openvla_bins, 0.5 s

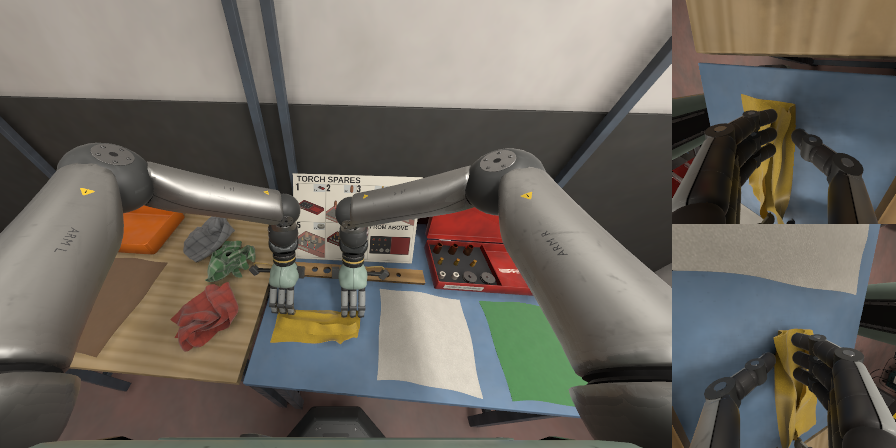R 46 244 651, 0 95 31, -1 31 -95, 19, tips 0 -19 145, 23 17 147, 0 18 147, -23 17 147. L -144 237 656, -4 93 36, 8 -36 93, 16, tips 0 18 145, 23 -17 147, 0 -16 146, -23 -16 146. Base. Head 0 45. Camera 670, 0 -70 -71

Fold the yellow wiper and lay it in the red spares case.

128 132 130 126 127 127 36 128 128 128 128 127 128 128 127 128 128 128 128 128 133 130 126 127 129 33 128 128 128 128 128 128 128 128 128 128 128 128 128 128 128 128 128
